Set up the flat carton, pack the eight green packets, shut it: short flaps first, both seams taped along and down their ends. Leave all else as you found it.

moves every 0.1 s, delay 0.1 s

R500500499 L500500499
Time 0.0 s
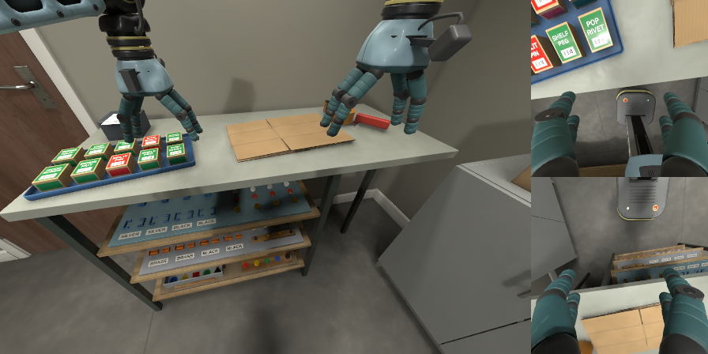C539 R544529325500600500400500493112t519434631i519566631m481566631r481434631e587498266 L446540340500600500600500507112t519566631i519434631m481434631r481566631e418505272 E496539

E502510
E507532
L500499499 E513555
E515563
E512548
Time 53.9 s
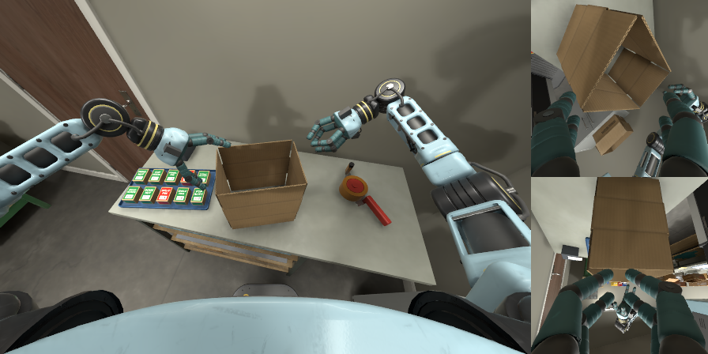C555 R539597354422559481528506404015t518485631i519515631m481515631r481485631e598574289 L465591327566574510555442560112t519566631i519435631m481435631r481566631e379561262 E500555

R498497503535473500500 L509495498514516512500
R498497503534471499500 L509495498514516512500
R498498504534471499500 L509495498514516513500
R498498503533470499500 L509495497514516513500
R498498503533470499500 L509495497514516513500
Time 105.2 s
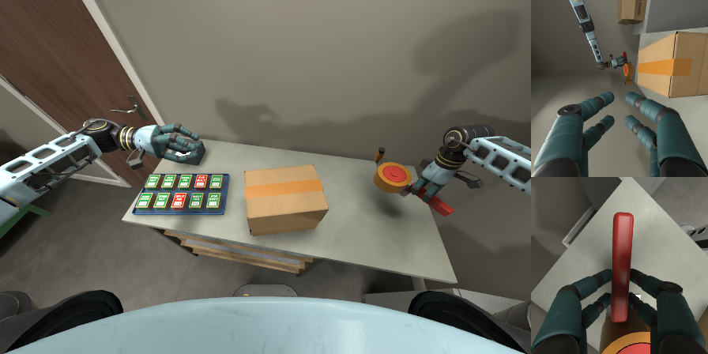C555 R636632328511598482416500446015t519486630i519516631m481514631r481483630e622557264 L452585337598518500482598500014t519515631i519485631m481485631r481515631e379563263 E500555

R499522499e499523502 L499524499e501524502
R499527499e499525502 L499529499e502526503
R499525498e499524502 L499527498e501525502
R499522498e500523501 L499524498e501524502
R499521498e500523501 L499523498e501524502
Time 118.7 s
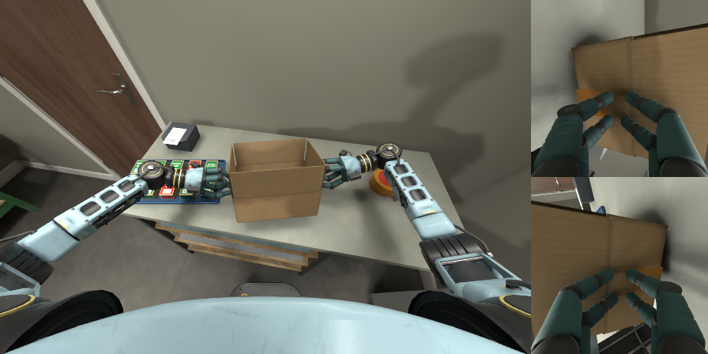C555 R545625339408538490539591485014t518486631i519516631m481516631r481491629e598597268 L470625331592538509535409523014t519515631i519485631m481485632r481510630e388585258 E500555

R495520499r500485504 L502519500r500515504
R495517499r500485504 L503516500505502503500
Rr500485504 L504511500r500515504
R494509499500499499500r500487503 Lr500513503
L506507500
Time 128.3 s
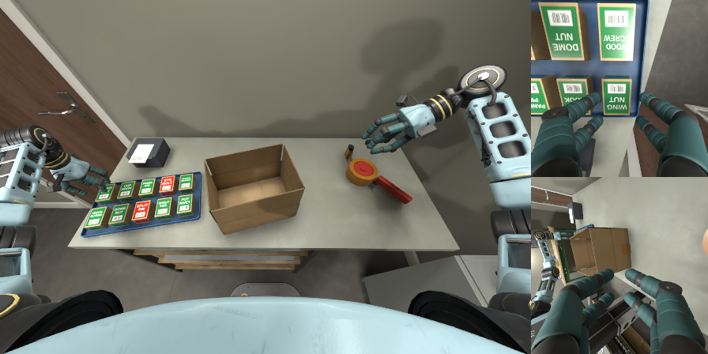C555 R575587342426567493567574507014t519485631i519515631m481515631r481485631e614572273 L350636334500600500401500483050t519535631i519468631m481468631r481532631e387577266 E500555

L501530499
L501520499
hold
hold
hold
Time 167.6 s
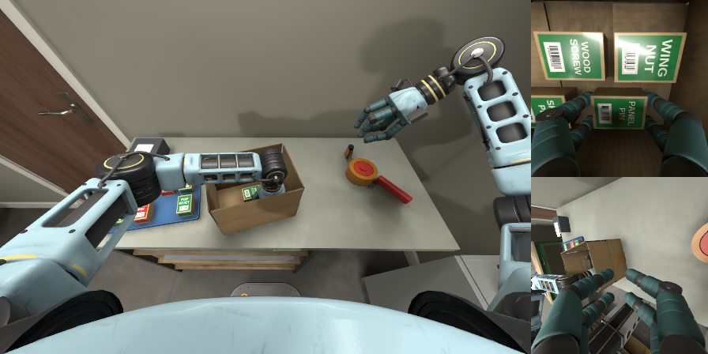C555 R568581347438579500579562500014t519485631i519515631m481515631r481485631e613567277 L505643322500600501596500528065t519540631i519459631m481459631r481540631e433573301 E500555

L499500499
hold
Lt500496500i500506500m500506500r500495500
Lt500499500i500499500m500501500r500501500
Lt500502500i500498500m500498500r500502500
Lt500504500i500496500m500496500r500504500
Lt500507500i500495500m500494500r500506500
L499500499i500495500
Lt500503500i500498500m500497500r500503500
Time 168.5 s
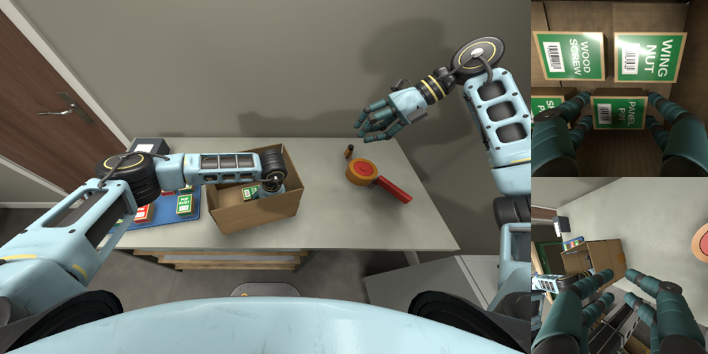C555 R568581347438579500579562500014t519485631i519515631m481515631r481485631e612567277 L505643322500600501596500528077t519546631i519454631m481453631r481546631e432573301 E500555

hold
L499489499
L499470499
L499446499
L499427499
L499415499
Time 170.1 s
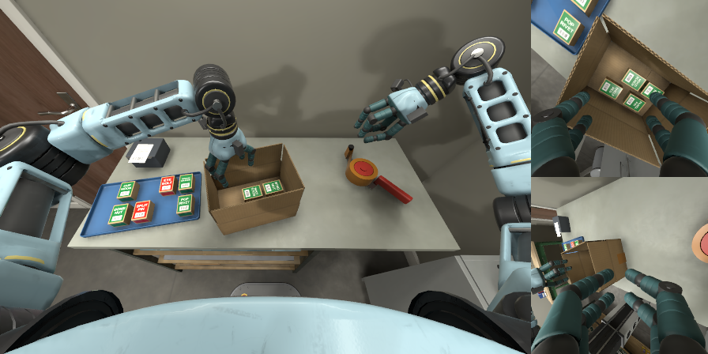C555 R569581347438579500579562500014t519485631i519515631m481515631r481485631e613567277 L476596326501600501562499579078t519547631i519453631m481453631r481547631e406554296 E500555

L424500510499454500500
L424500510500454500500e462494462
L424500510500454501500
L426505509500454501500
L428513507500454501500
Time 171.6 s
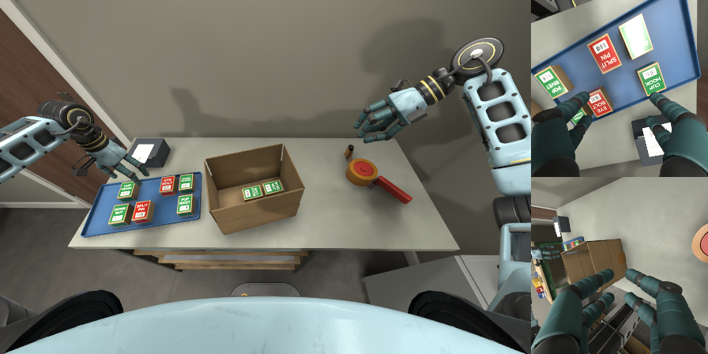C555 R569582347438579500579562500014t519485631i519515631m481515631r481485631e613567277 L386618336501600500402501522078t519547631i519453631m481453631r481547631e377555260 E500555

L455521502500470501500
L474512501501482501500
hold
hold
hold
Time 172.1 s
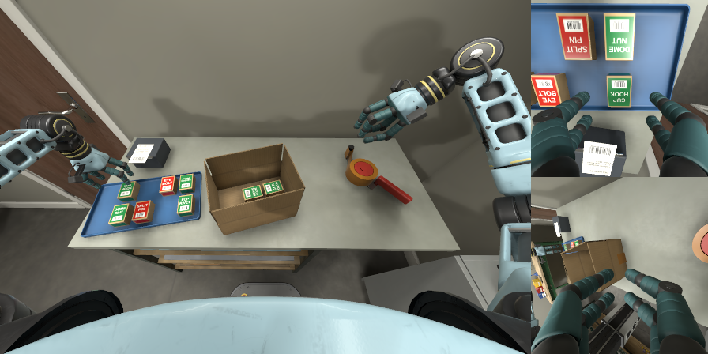C555 R569582347438579500579562500014t519485631i519515631m481515631r481485631e613567277 L369626337501600500402501483078t519547631i519453631m481453631r481547631e379557262 E500555

hold
L501504499t500495500i500504500m500504500r500496500
L500509499
L500513499t500495500i500504500m500504500r500496500
L500514499t500495500i500504500m500504500r500496500
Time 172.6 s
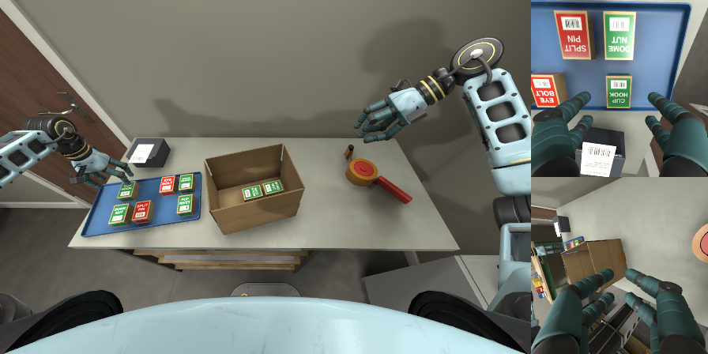C555 R569582347438579500579562500014t519485631i519515631m481515631r481485631e613567277 L369628337500600500402500482071t519543631i519456631m481455631r481544631e379558262 E500555

L500515499i500504500m500504500r500496500
L500515499t500499500i500501500m500501500r500499500
L500518499499500500500t500496500i500506500m500506500r500493500e504502507
L500521499t500499500i500502500m500502500r500498500e505504508
L500526499t500496500i500505500m500505500r500495500
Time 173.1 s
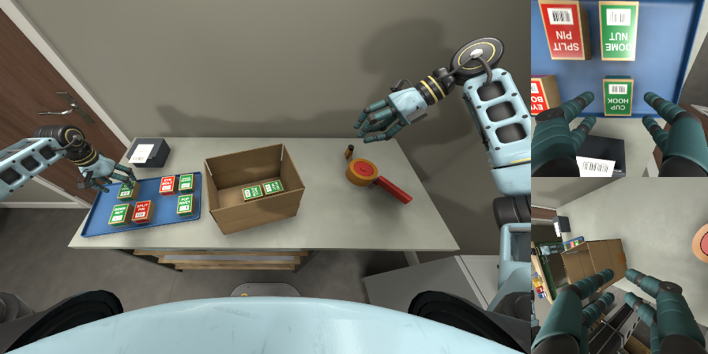C555 R569582347438579500579562500014t519485631i519515631m481515631r481485631e613567277 L369634338500600500402500482064t519539631i519459631m481459631r481540631e379559264 E500555

L500527499t500501500i500499500m500500499r500501500
L501521498i500499500
Lm500499500
L501503498501500501500
Lt500501500
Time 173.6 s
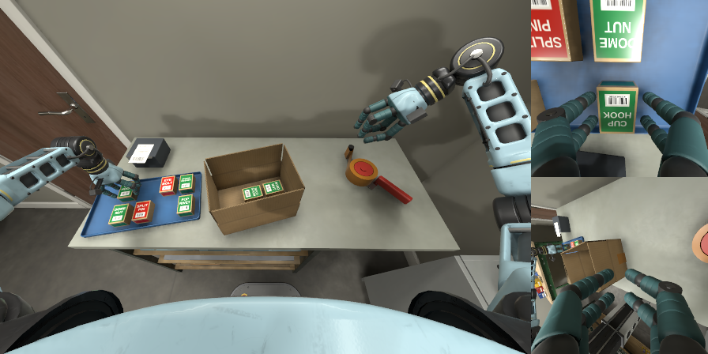C555 R569582347438579500579562500014t519485631i519515631m481515631r481485631e613567277 L369644337500600499402500482061t519538631i519461631m481461631r481538631e381562266 E500555

hold
hold
Lt500488500i500512500m500512500r500488500
hold
Lt500493500i500507500m500507500r500493500
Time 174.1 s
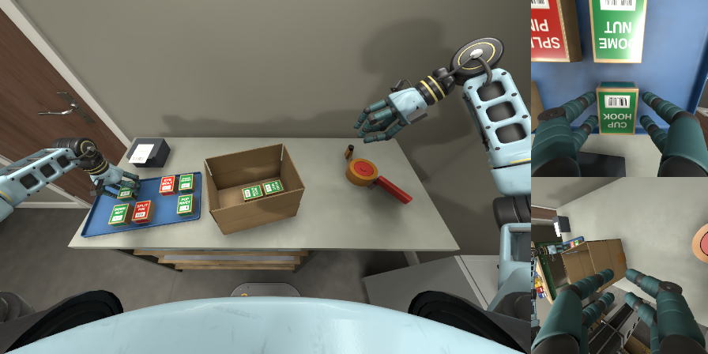C555 R569582347438579500579562500014t519485631i519515631m481515631r481485631e613567277 L369644337499600500402499482048t519531631i519467632m481467631r481532632e381562266 E500555

L500499499t500500499i500503499m500504499r500497499
Lt500497499i500508498m500508498r500493498
Lt500494498i500512497m500512497r500489497
L501489499t500493499i500511498m500511498
L503472499i500510498m500510498
L517455498500505500500
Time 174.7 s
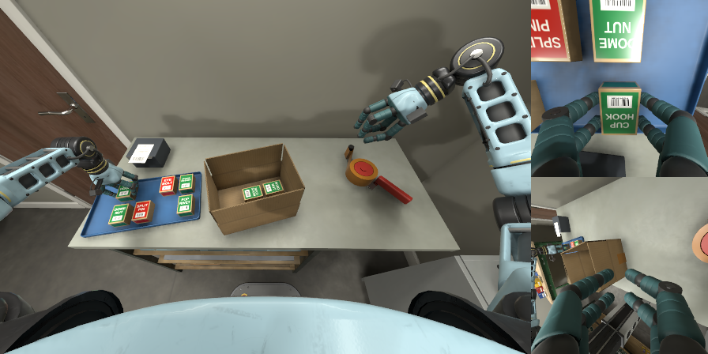C555 R569582347438579500579562500014t519485631i519515631m481515631r481485631e613567277 L369641337499600500402499482045t519531631i519469631m481469631r481531631e381561265 E500555

L540445496500513500500
L564442494500521500500
L580442493500526499500
L587442493499529499500
L590443492499530499500
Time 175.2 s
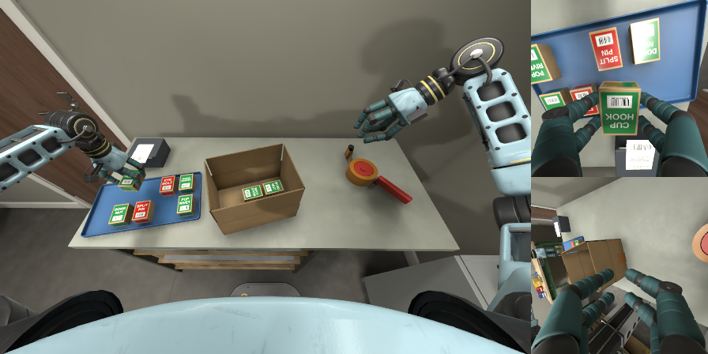C555 R569582347438579500579562500014t519485631i519515631m481515631r481485631e613567277 L394618336499600501401499510045t519531631i519469631m481469631r481531631e378555261 E500555

L591443492499530500500
L591443491499530500500e516492535
L593450493499531499500e524493545
L596462497499531499500e532494552
L601476501499531499500
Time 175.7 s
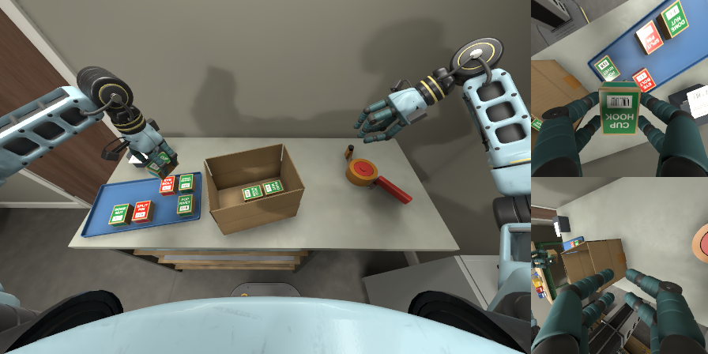C555 R569582347438579500579562500014t519485631i519515631m481515631r481485631e613567277 L432596334499600500414499552045t519531631i519469631m481469631r481531631e384552275 E500555

L604488504500530499500
L606495506500530499500
L607498507500530499500
L607499507500531499500
L605500506500530499500
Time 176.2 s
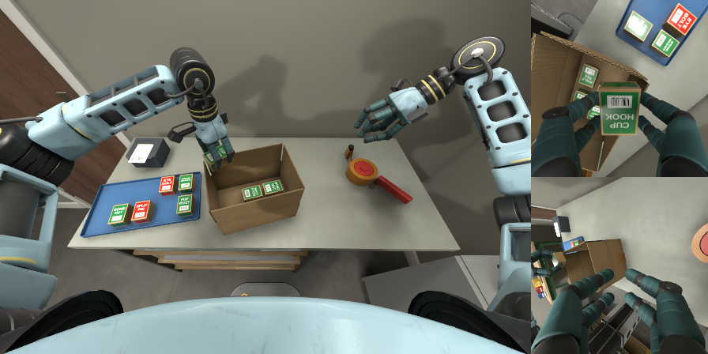C555 R569581347438579500579562500014t519485631i519515631m481515631r481485631e613567276 L475593337499600499444500583045t519531631i519469631m481469631r481531631e411552298 E500555

L596500505500527499500
L582500504501523499500
L559499502501517499500
L533499500
hold
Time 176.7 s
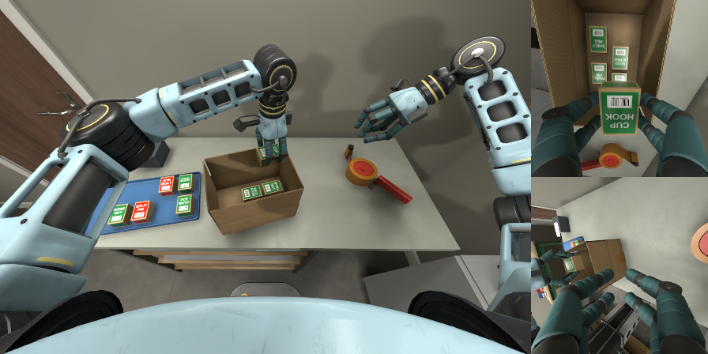C555 R568581347438579500579562500014t519485631i519515631m481515631r481485631e612567276 L506593339498600499472500596045t519531631i519469631m481469631r481531631e438550306 E500555

hold
hold
hold
hold
hold
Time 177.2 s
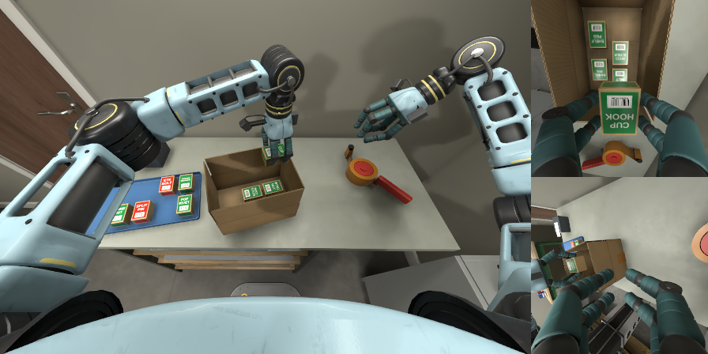C555 R568581347438579500579562500014t519485631i519515631m481515631r481485631e613567276 L508593339499600500473500596045t519531631i519469631m481469631r481531631e440550306 E500555

L498499499
hold
hold
hold
hold
L498517499500500499500
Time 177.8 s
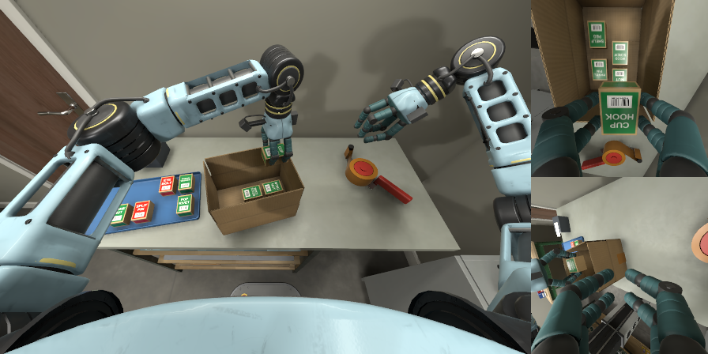C555 R568581347438579500579562500014t519485631i519515631m481515631r481485631e613567276 L507593340499600500473500596045t519531631i519469631m481469631r481531631e440550306 E500555

L497537500
L496560500501500499500
L497572499
L498575498
L499570498
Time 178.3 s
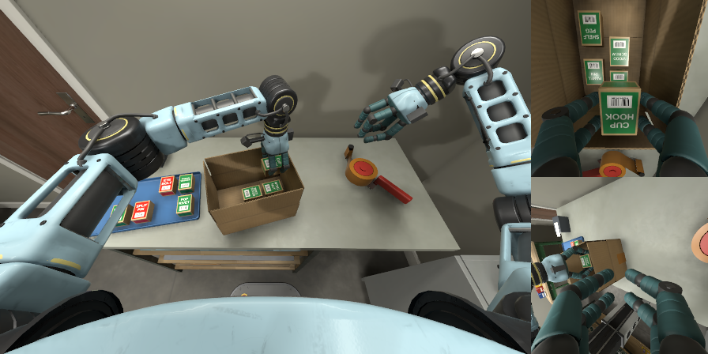C555 R568581347438579500579562500014t519485631i519515631m481515631r481485631e613567277 L507610340500600500473500596045t519531631i519469631m481469631r481531631e438558305 E500555

L499557498
L499542498
L499525498
hold
hold
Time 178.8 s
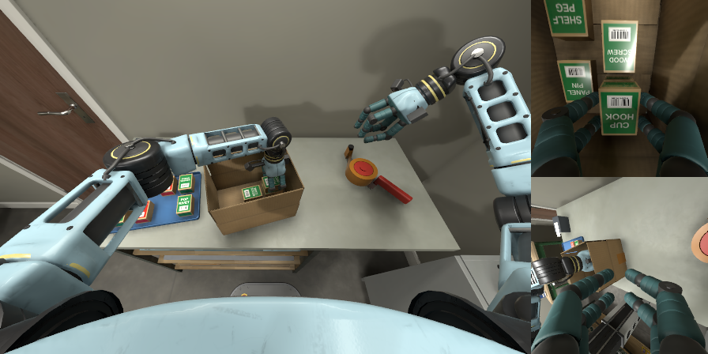C555 R568581347438579500579562500014t519485631i519515631m481515631r481485631e612567276 L507633340500600500473500596045t519531631i519469631m481469631r481531631e440568303 E500555

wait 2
Lt500497499i500505499m500505499r500495499
Lt500499500i500499500m500501500r500501500
Lt500502500i500498500m500498500r500502500
Lt500504500i500496500m500496500r500504500
Lt500505500i500496500m500495500r500504500
L499500499
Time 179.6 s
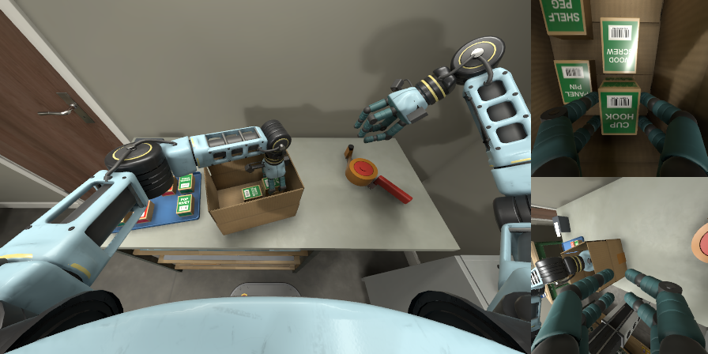C555 R568581347438579500579562500014t519485631i519515631m481515631r481485631e612567277 L507634340500600501473500596050t519533631i519467631m481467631r481533631e440568303 E500555

Lr500503500
Li500498500
L499488499
L498469499t500501500
L498445499
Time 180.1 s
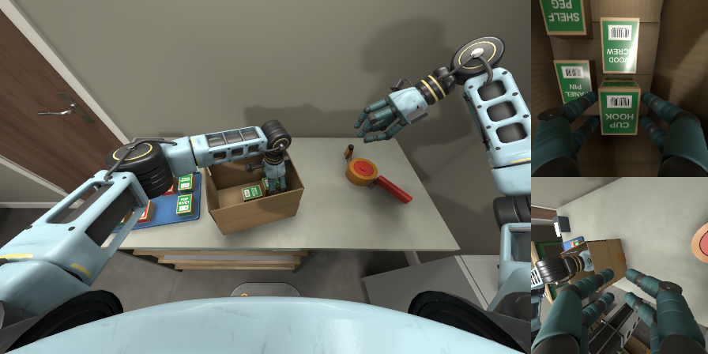C555 R568581347438579500579562500014t519485631i519515631m481515631r481485631e612567277 L507632340500600501473500596057t519536631i519463631m481463631r481537631e439567303 E500555

L499426498
L494418497499498500500
L487419496499495500500
L466437491499487500500
L437462485499475500500
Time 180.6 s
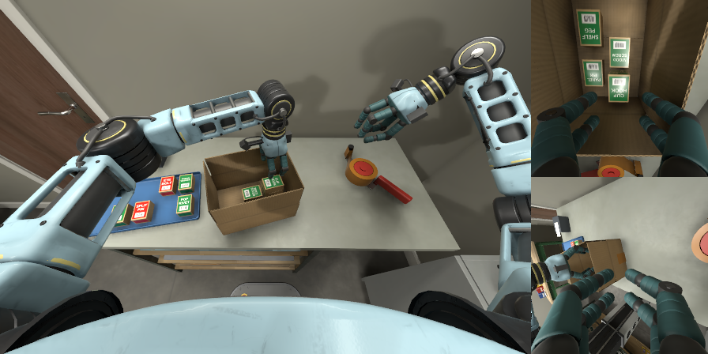C555 R568581347438578500578562500014t519485631i519515631m481515631r481485631e612567277 L505606340501600501471500596058t519537631i519463631m481463631r481537631e436556305 E500555

L411484480499465500500
L397495477499459500500
L392499475499457500500
L392500474499456501500
L395505474498456501500
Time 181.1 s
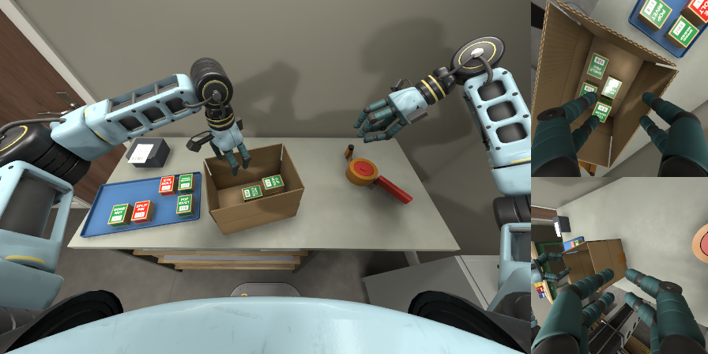C555 R568581347438579500579562500014t519485631i519515631m481515631r481485631e613567276 L472596333502600501431500572058t519537631i519463631m481463631r481537631e405554295 E500555

L401513476498455501500
L417532480498456501500
L439558487498457501500
L460573492499461501500
L475572495499467501500
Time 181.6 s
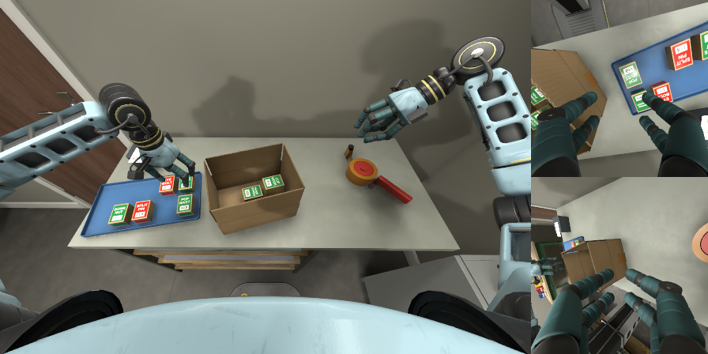C555 R569581348438579500579562500014t519485631i519515631m481515631r481485631e613567277 L435606325501600501401501516058t519537631i519463631m481463631r481537631e381555269 E500555

L485555496500476501500e498508493
L492531497e500504498
L497512498501494500500
L499503498
hold
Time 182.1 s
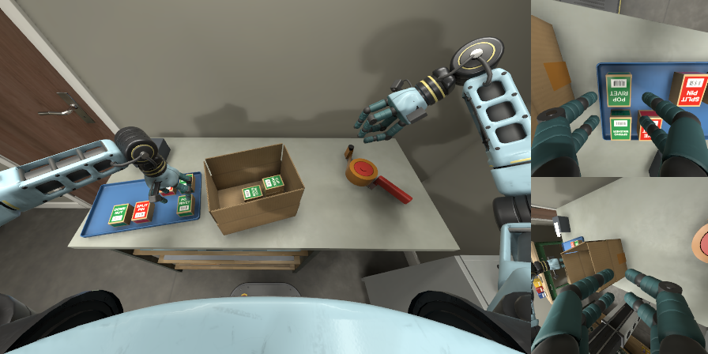C555 R569582347438579500579562500014t519485631i519515631m481515631r481485631e613567277 L428627323500600500401500483058t519537631i519463631m481463631r481537631e379559264 E500555

hold
L500512498500499500500t500502500i500498500m500497500r500503500
L500525497
L500533497500499501500i500498500
L500534498500499501500
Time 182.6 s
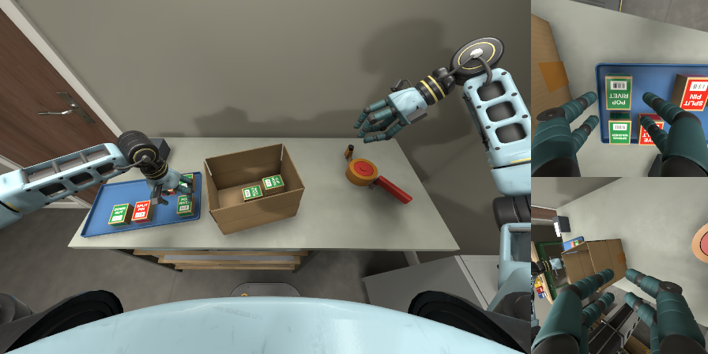C555 R569582347438579500579562500014t519485631i519515631m481515631r481485631e613567277 L428630323501600500402501482060t519538631i519462631m481462631r481538631e380560265 E500555

L500532498
L500528498
L500518499
L500509498
hold
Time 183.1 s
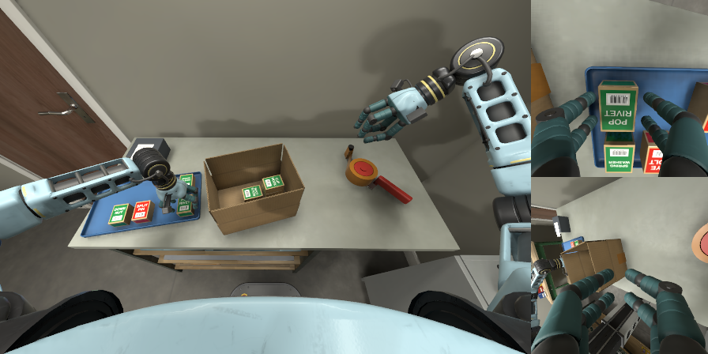C555 R569582347438579500579562500014t519485631i519515631m481515631r481485631e613567277 L428643323500600500402500482061t519539631i519461631m481461631r481539631e382564266 E500555

hold
hold
Lt500494500i500506500m500506500r500494500
Lt500498500i500502500m500502500r500497500
Lt500495500i500508500m500508500r500492500
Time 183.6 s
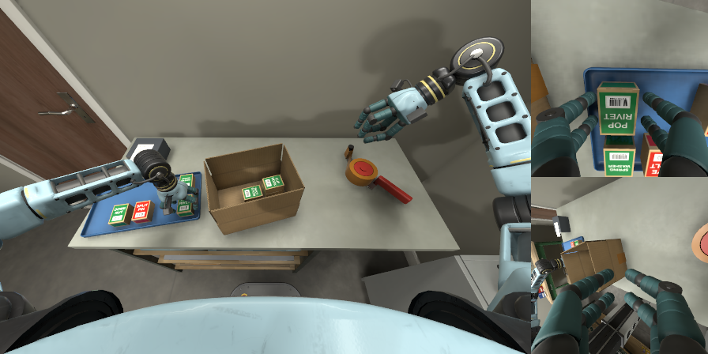C555 R569582347438579500579562500014t519485631i519515631m481515631r481485631e613567277 L428644323500600500402500482057t519537631i519463631m481463631r481538631e381564266 E500555

Lt500495500i500505500m500505500r500495500
Li500505500m500505500r500495500
Lt500495500i500505500m500505500r500495500
Lt500500501i500501500m500505500r500495500
Lt500499500i500502500m500501500r500499500
Lt500496499i500507499m500506499r500494499
Lt500492498i500512498m500511498r500489498
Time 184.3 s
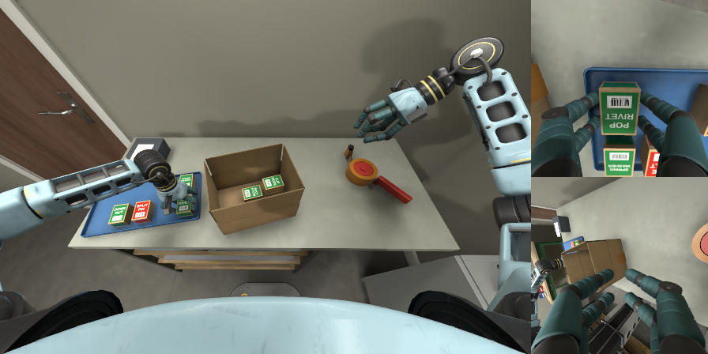C555 R569582347438579500579562500014t519485631i519515631m481515631r481485631e613567277 L428644323500600500402500482046t519531631i519469631m481468631r481531631e381564266 E500555

L500497499t500491498i500514497m500514497r500486497
L500481499i500514497
L502459500500503500500
L506435500500515500500
L511416500500527500500
L515405500500537500500e501475509
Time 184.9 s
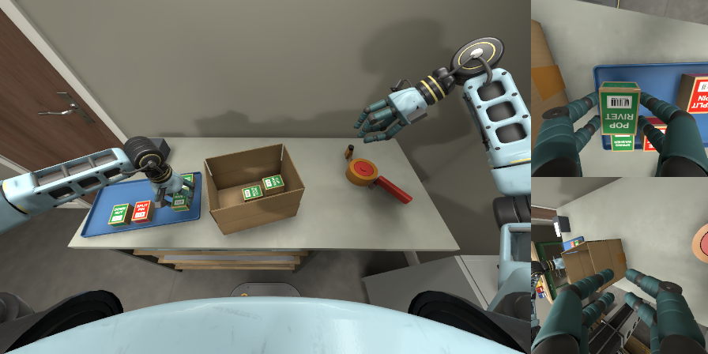C555 R569582347438579500579562500014t519485631i519515631m481515631r481485631e613567277 L429626323500600500400500495045t519530631i519469631m481469631r481530631e380559265 E500555

L520403501500543500500
L534418504499546500500
L551439508499547500500
L572464514499547500500
L588482518500546500500
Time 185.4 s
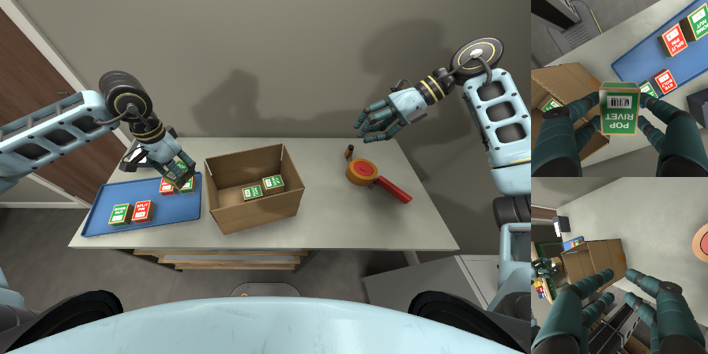C555 R569582348438579500579562500014t519485631i519515631m481515631r481485631e613567277 L442596325500600500414500550045t519530631i519469631m481469631r481530631e384553274 E500555

L597493519500545500500
L597498518500544500500
L586499515501539499500e569494542
L570499511501532499500e559493529
L543499506501520499500e538495516
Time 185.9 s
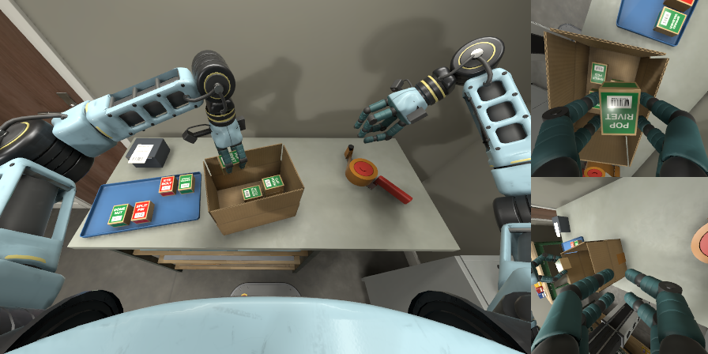C555 R568582347438579500579562500014t519485631i519515631m481515631r481485631e612567276 L480593333499600499460500592045t519530631i519469631m481469631r481530631e410553298 E500555

L521499502501510499500
hold
hold
hold
hold
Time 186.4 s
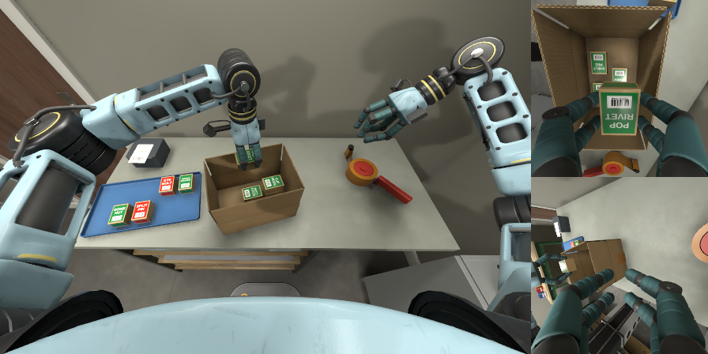C555 R568581347438579500579562500014t519485631i519515631m481515631r481485631e613567277 L488593335500600500472500596045t519530631i519469631m481469631r481530631e420551302 E500555

L499519499501501499500
L499539499
L498562499
L498574499
L498577499
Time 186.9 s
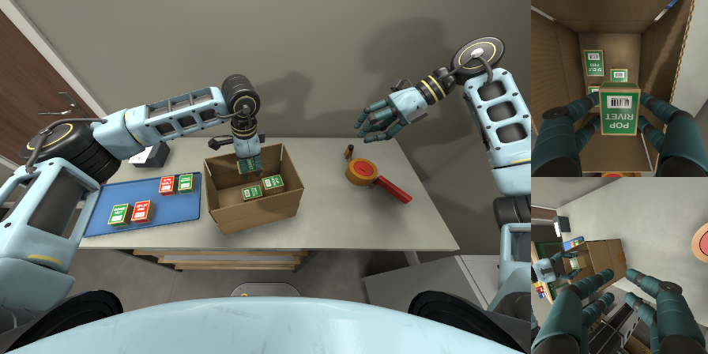C555 R568581347438579500579562500014t519485631i519515631m481515631r481485631e613567277 L488611335500600500473500596045t519530631i519469631m481469631r481530631e419559301 E500555

L499572498
L499558498
L499543498
L499525498
L499512498
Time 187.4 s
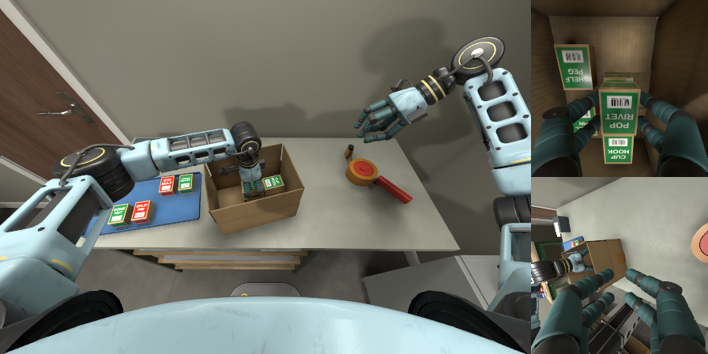C555 R569582347438579500579562500014t519485631i519515631m481515631r481485631e613567276 L488634335500600500473500596045t519530631i519469631m481469631r481530631e420569299 E500555

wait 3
Lt500494499i500510498m500510498r500490498
Lt500498500i500503500m500503500r500497500
Lt500501500i500499500m500499500r500501500
Lt500503500i500497500m500497500r500503500
Lt500505500i500495500m500495500r500505500
Lt500506500i500495500m500495500r500506500
Lt500504500r500504500
